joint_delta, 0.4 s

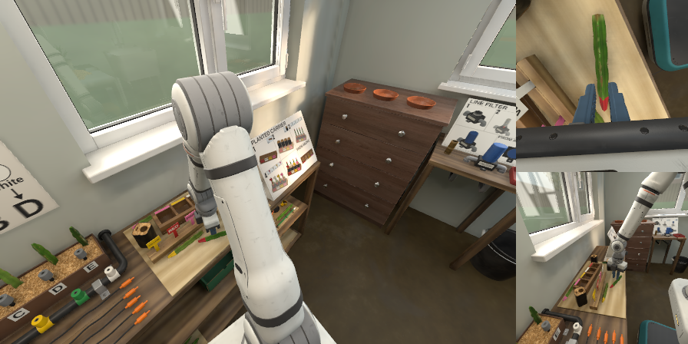R joints 5 25 128 -4 22 101, 476 -40 66, 6 -3 -100, -97 21 -7, 16. Torso joints 408. Camera -7 100 730, 63 -45 -64, -59 -81 0

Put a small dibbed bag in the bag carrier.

R564436460395602390540
